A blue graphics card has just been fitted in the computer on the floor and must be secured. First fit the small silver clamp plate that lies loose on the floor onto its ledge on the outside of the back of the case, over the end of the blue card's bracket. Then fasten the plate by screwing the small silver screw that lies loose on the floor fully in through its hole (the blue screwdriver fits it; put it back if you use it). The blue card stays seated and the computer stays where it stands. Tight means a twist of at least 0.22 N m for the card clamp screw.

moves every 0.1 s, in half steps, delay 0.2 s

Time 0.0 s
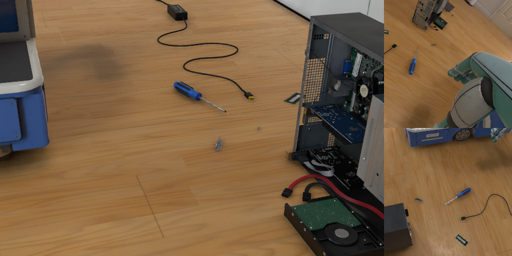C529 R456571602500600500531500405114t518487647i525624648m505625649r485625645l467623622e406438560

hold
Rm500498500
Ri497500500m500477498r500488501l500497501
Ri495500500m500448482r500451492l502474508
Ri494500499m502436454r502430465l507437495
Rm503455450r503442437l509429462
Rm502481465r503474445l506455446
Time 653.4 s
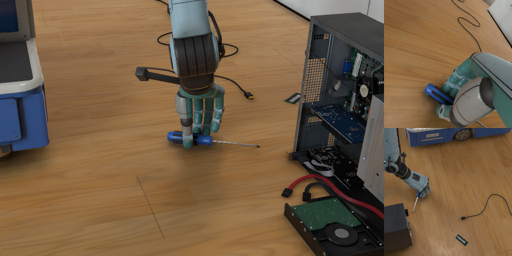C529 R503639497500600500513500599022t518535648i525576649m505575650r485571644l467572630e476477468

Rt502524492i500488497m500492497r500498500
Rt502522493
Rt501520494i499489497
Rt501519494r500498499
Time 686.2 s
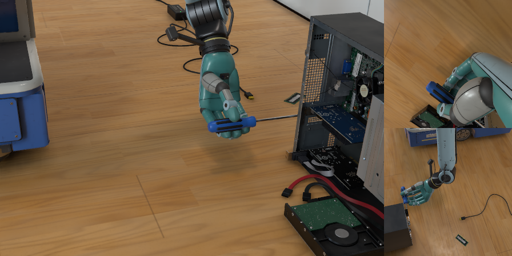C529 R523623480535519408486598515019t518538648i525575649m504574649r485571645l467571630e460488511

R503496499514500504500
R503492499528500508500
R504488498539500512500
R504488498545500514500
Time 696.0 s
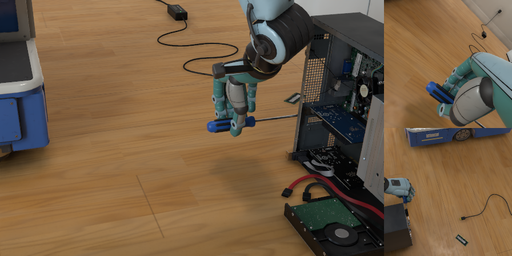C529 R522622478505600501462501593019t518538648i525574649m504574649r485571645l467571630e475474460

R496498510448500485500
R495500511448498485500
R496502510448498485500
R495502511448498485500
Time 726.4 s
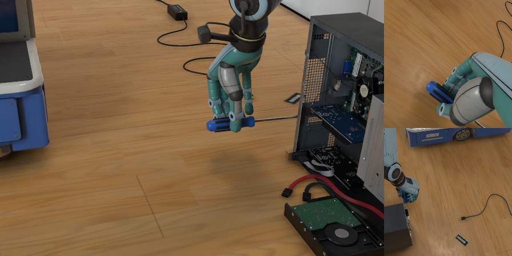C529 R523622479515594470464533587018t519538648i525575649m504574649r485571644l467571630e478461473

R502500501t500515496
Rt500514496i500492498r500499500
R504500500t500513496m501495498
Rt500512496i500493498
Rt500512497i499494498m500496498
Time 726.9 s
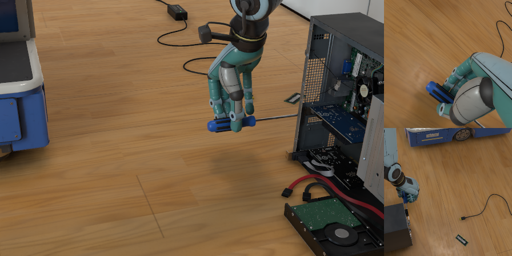C529 R523622479515594470464533587018t518538648i526575650m504574649r485571645l467571630e478462473

Rt500511497
Rt500513496i499493498
Rm500495498
Rt500514496
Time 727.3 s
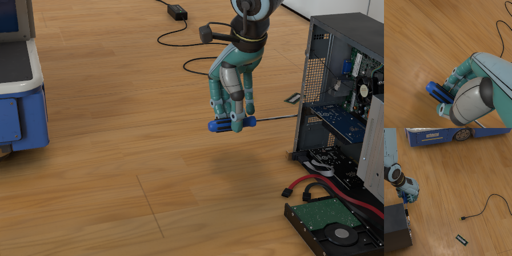C529 R523622479515594470463533587019t518538648i525575649m504574649r485571645l467571630e478462473

Rt500515495i500492497
R502498501503502502500r500498499
R501498498514502504500
R503498495528500508500t500517495i499490498m501494498
R504498490539500512500t500520494i499489497m501493498
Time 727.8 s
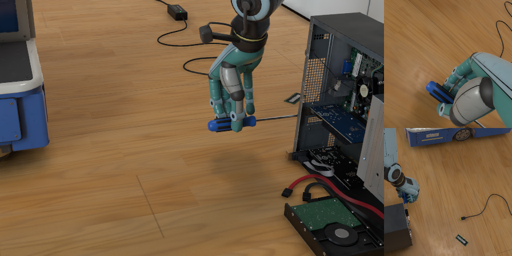C529 R523622479514595472464532588018t519538648i526575649m504574649r485571644l467571630e477462472

R505498489545500514500t500521493
R505498489548500513500t500520494
R505498489548500513500t500518495i500490497
R505500489548500513500t500516495m500494497
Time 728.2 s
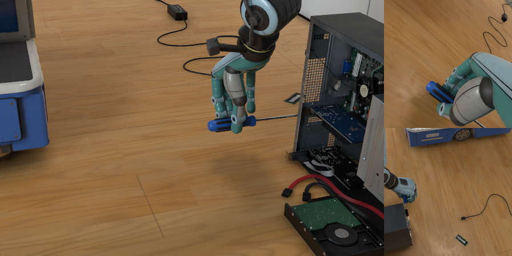C529 R523622479508599492462510592018t519539648i525575649m504574650r485571644l467571630e476470464

R504500490545500514500t499515495i499491497
R502500492534500509500t499514496i499493498m500495498r501499500
Rt499513496
hold
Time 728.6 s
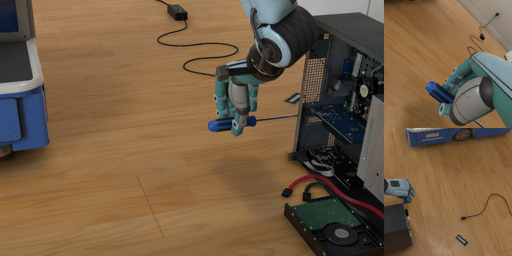C529 R523622479500599516462486591018t519538648i525575649m504573649r485571644l467571630e470486456

hold
hold
hold
R493498503486502496500
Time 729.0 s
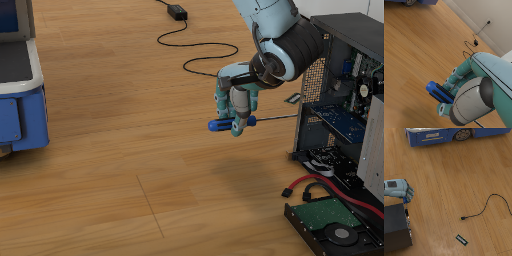C529 R523622478500598519462482591018t519538648i525575649m504574649r486571645l467571630e469489455

R482496506475500491500e540404520
R480494506472500492500
hold
hold
hold
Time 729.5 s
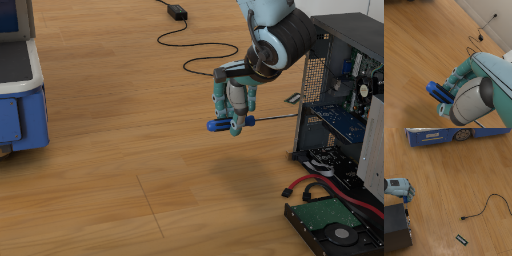C529 R522622479503600509462493592019t518538648i525575649m504574649r486571645l467571630e474476458

hold
hold
R500498504484500495500
R500500507469500490500
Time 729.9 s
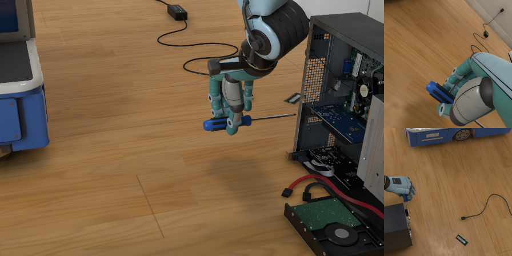C529 R521621479504600506462495592019t518538648i525575649m504574649r486571645l467571630e474475458

R498498511456500487500
R498498511451500484500
R497498512448500485500
R497498512448500485500
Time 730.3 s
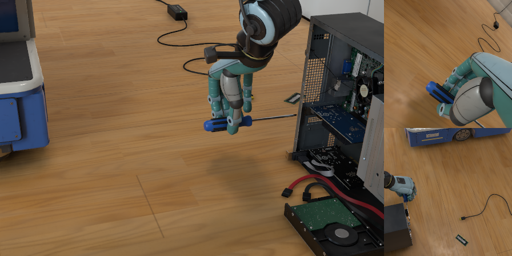C529 R521622479509599488463514592019t518538648i525575649m504574649r486571645l467571630e477466465

R497500512448500485500
R498500511448498485500
R498502511451498484500
R500502512453500485500
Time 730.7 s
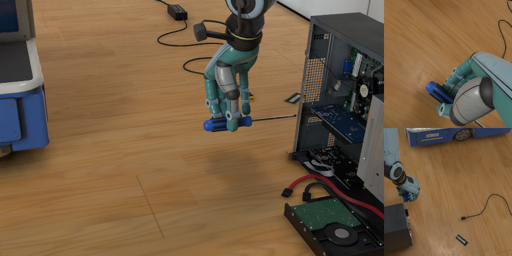C529 R521621479516592465465538585019t518538648i525575649m504574649r486571645l467571630e478460474

R500502512456500484500
R502502513457500485500e481512573
R500504512457500485500e464528570
R503504511456500484500e451542568
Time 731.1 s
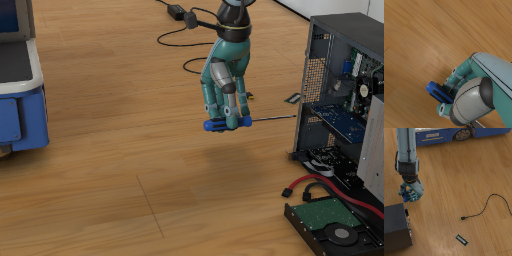C529 R521622479523578442468563571019t518538648i525575649m504574649r486571645l467571630e478458488

R502506508451500484500
R501506506449498483500
R503506507448498482500
R501506506446498481500
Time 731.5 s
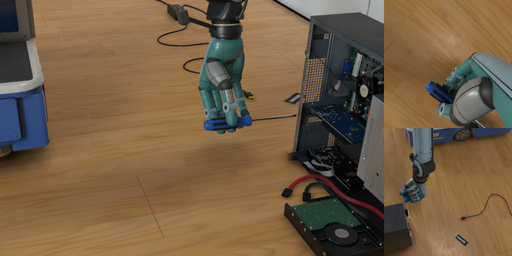C529 R521622480528560425473580554019t518538648i525575649m504574649r486571645l467571630e471465499

R503506507446500481500
R501508506446500481500
R500508504449500483500
R498506503463500487500
